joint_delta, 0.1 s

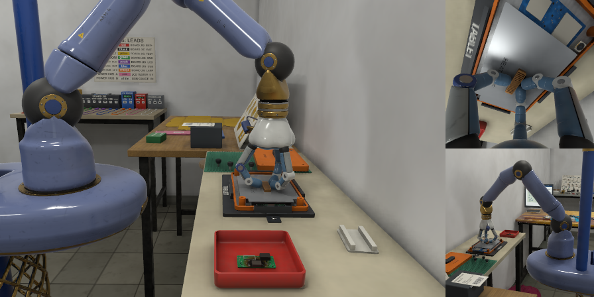R joints -25 32 -38 107 26 50 -26, 506 -35 823, 1 1 -100, 100 0 1, 14, tips 0 -24 131, 9 7 131, -8 7 131. Torso joints 425. Base. Camera 398 -673 1047, 1 98 -22, 100 -1 1

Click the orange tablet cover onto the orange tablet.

R500500500500500500500511t500501501i507504501m492504501 B500500500
